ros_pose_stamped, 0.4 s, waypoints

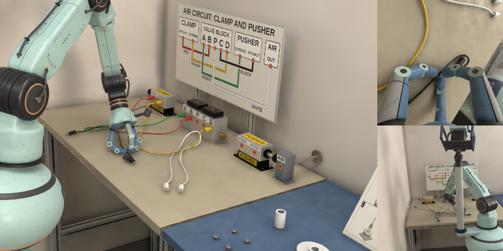R 349 110 7, -6 -58 -82, -92 -29 28, 11, tips 0 -14 133, 10 6 133, -11 9 132. Base. Camera -372 -1275 671, 53 78 -34, 83 -55 4
pose: {position: {x: 0.3495, y: 0.1102, z: 0.0066}, orientation: {x: 0.791, y: -0.530, z: 0.140, w: 0.270}}
gripper: {position: 0.0108}
thumb: {thumb_x: 0.0000, thumb_y: -0.0136, thumb_z: 0.1327}
index: {index_x: 0.0103, index_y: 0.0063, index_z: 0.1331}
middle: {middle_x: -0.0113, middle_y: 0.0089, middle_z: 0.1325}
base: {forward: 0.0000, left: 0.0000, turn_left: 0.000}

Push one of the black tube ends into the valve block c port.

pose: {position: {x: 0.3473, y: 0.1085, z: -0.0024}, orientation: {x: 0.791, y: -0.528, z: 0.138, w: 0.276}}
gripper: {position: 0.0000}
thumb: {thumb_x: 0.0000, thumb_y: -0.0062, thumb_z: 0.1325}
index: {index_x: 0.0039, index_y: 0.0021, index_z: 0.1326}
middle: {middle_x: -0.0069, middle_y: 0.0040, middle_z: 0.1324}
base: {forward: -0.0001, left: 0.0003, turn_left: 0.000}
